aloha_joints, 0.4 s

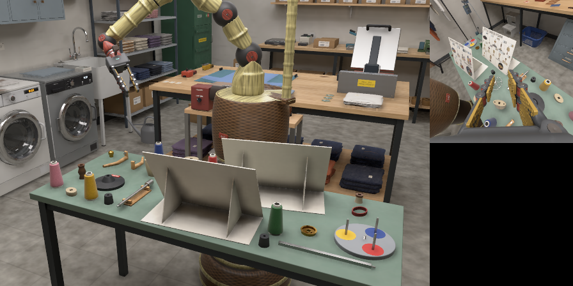R joints 35 32 16 82 44 82 56, 601 -167 415, 10 77 -63, 95 -27 -18, 34. Torso joints 372. Base. Camera 1533 1287 805, -66 -67 -35, -71 70 1
[0.612, 0.560, 0.288, 1.424, 0.765, 1.436, 0.979, 0.26, 0.372, 0.000, 0.000, 0.000]

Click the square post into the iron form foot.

[0.402, 0.629, 0.232, 1.310, 0.656, 1.460, 1.161, 0.26, 0.372, 0.000, 0.000, 0.000]
